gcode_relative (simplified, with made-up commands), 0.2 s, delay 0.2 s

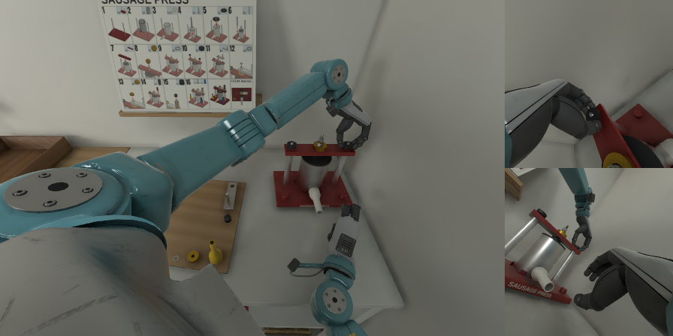R 498 130 84, 77 34 -54, 55 6 83, 40, tips 15 19 124, 21 74 125, 4 74 125. L 663 237 193, 0 0 -100, -74 67 0, 22, tips 17 -30 124, 23 -68 126, 6 -65 124. Base. Head 47 42. Camera 111 62 553, 50 54 -67, 74 -68 0

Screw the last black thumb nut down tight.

T1 G91 G1 X0.0 Y0.0 Z0.0 A0.0 B0.0 C0.0 S40.2
T2 G91 G1 X0.2 Y0.4 Z0.1 A-0.2 B0.5 C-7.8 S7.1
T2 M100 (thumb) -0.2 1.9 0.9
T2 M100 (index) 1.0 -1.7 0.4
T2 M100 (middle) -0.2 -1.4 1.7
